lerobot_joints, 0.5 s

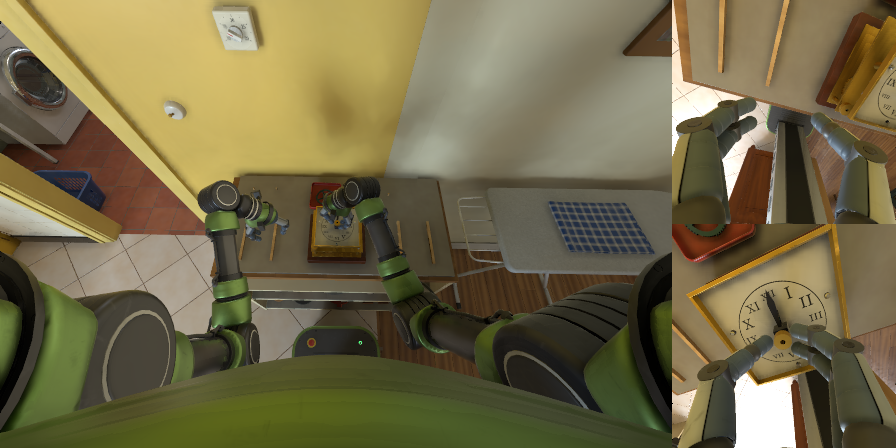R joints -21 8 96 30 -79 129, 503 -4 164, -1 -1 -100, -30 -95 2, 19, tips 0 -21 145, 12 15 147, -12 15 146. L joints 10 -3 117 42 -108 106, 440 210 214, 0 0 -100, 18 -98 0, 60, tips 0 39 146, 12 -38 147, -12 -38 146. Torso joints 817. Base. Head 0 63. Camera 96 1 953, 45 0 -89, 0 -100 0
{"right_j1.pos": -20.8, "right_j2.pos": 7.8, "right_j3.pos": 96.3, "right_j4.pos": 30.3, "right_j5.pos": -79.1, "right_j6.pos": 129.3, "right_grip.pos": 15, "right_thumb_x.pos": 0.0, "right_thumb_y.pos": -20.8, "right_thumb_z.pos": 145.1, "right_index_x.pos": 11.5, "right_index_y.pos": 15.1, "right_index_z.pos": 146.7, "right_middle_x.pos": -11.5, "right_middle_y.pos": 15.0, "right_middle_z.pos": 146.3, "left_j1.pos": 9.5, "left_j2.pos": -2.5, "left_j3.pos": 116.6, "left_j4.pos": 42.4, "left_j5.pos": -107.7, "left_j6.pos": 106.3, "left_grip.pos": 48, "left_thumb_x.pos": 0.0, "left_thumb_y.pos": 39.4, "left_thumb_z.pos": 145.5, "left_index_x.pos": 11.5, "left_index_y.pos": -38.2, "left_index_z.pos": 146.6, "left_middle_x.pos": -11.5, "left_middle_y.pos": -37.7, "left_middle_z.pos": 146.5, "t1.pos": 817.1, "forward.pos": 0.0, "left.pos": 0.0, "turn_left.pos": 0.0, "pan.pos": 0.0, "tilt.pos": 63.0}

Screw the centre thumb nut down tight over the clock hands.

{"right_j1.pos": -19.2, "right_j2.pos": 17.5, "right_j3.pos": 83.3, "right_j4.pos": 40.4, "right_j5.pos": -110.7, "right_j6.pos": 82.4, "right_grip.pos": 0, "right_thumb_x.pos": 0.0, "right_thumb_y.pos": -18.1, "right_thumb_z.pos": 144.3, "right_index_x.pos": 11.5, "right_index_y.pos": 11.0, "right_index_z.pos": 146.0, "right_middle_x.pos": -11.5, "right_middle_y.pos": 11.0, "right_middle_z.pos": 146.3, "left_j1.pos": 9.5, "left_j2.pos": -2.6, "left_j3.pos": 116.8, "left_j4.pos": 42.4, "left_j5.pos": -107.7, "left_j6.pos": 106.3, "left_grip.pos": 48, "left_thumb_x.pos": 0.0, "left_thumb_y.pos": 39.4, "left_thumb_z.pos": 145.6, "left_index_x.pos": 11.5, "left_index_y.pos": -38.1, "left_index_z.pos": 147.0, "left_middle_x.pos": -11.5, "left_middle_y.pos": -38.5, "left_middle_z.pos": 146.0, "t1.pos": 817.1, "forward.pos": 0.1, "left.pos": 0.2, "turn_left.pos": 0.0, "pan.pos": 0.1, "tilt.pos": 62.9}
